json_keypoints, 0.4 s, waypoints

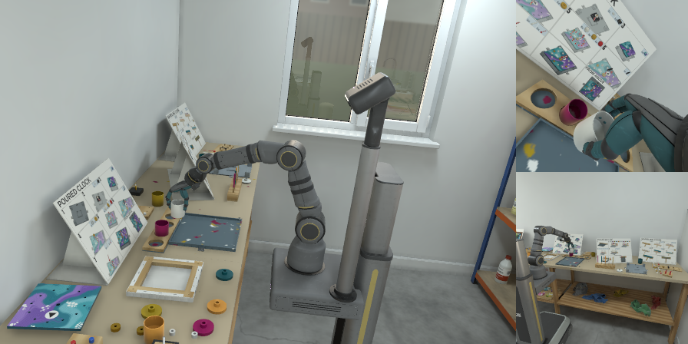R 555 -87 941, -1 -1 -100, 98 -20 -1, 44, tips 13 11 104, 17 68 105, 3 68 105. Base. Camera 222 1328 1625, 3 -94 -34, -99 -6 9
{"arm": {"points": [555.9, -85.8, 1060.6, 523.2, -80.1, 940.9, 586.3, -93.2, 940.4], "thumb": [12.8, 10.8, 104.3], "index": [17.4, 67.5, 105.0], "middle": [2.7, 68.1, 104.8]}, "base": [0.0, 0.0, 0.000]}

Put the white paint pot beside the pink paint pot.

{"arm": {"points": [602.2, 7.4, 1044.0, 576.3, 6.7, 924.2, 626.4, 6.5, 923.8], "thumb": [13.7, 31.1, 100.5], "index": [16.9, 54.2, 103.1], "middle": [3.2, 58.7, 102.8]}, "base": [0.1, 0.5, 0.000]}
